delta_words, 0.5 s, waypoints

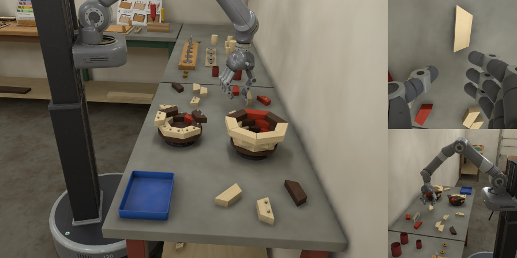R 198 503 1224, -3 100 -1, -97 -3 -25, 46, tips 0 -36 176, 30 33 178, 0 33 179, -30 33 178. Base. Camera 610, 1 49 87, 100 -3 0

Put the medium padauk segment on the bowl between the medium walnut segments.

R right 160 down 34 away 119 tipaway 1 ccw 9 tipright 2 close 1t500500500i500500500m500500500r500500500 B500500500
